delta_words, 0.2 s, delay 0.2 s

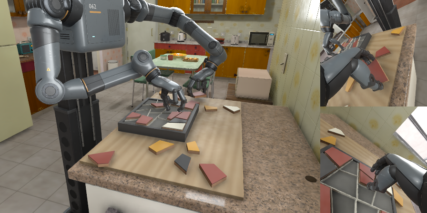R 61 330 840, 16 98 -7, 88 -18 -44, 36, tips 16 20 124, 26 73 125, 6 73 124, -13 40 66. L 202 363 1144, -1 100 0, 87 1 49, 73, tips 16 -1 124, 28 -93 125, 6 -90 125, -13 -41 61. Base. Camera 414, 1 36 93, 100 -2 0

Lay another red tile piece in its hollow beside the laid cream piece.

R right 14 up 10 near 50 ccw 7 tipleft 2 open 24t500488500i501512500m500512500r500501499 L left 32 up 40 near 59 ccw 5 close 15t502486500i499507500m500506500r500500497 B500500500
